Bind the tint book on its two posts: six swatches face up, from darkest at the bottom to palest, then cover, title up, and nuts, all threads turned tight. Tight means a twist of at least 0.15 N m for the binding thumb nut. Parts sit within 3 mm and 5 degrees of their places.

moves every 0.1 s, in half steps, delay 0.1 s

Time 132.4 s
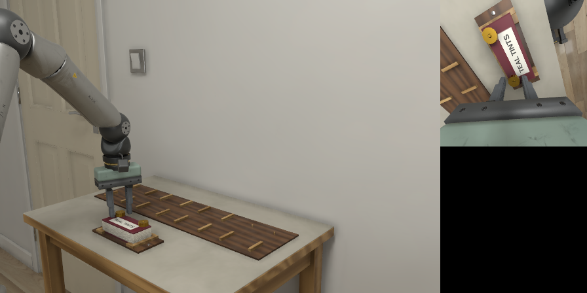C512 R433602513500600500424500435035e404490446

R500500500500394500500
R500500500500394500500
R500500500500394500500
R500500500500394500500e521498493
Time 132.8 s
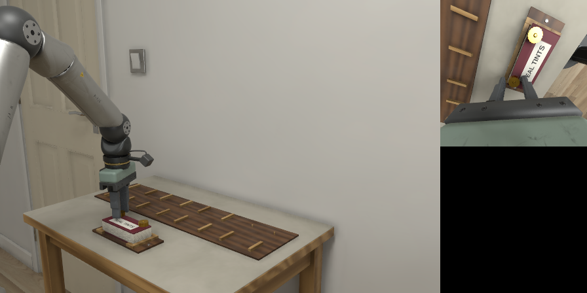C512 R433603513500600500494500400035e410489444

R500500500500394500500
R498500501500394500500
R502500499500406500500
R500500500500444500500
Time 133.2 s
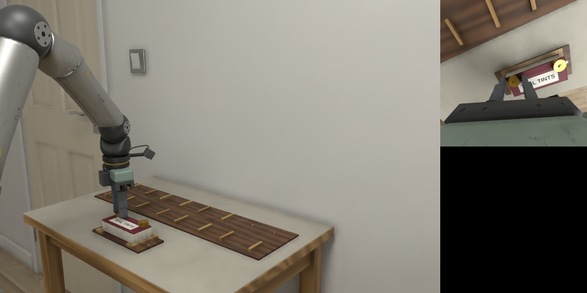C512 R433602513500600500568500427035e415489443

R500500500
hold
hold
R500500500500506500465
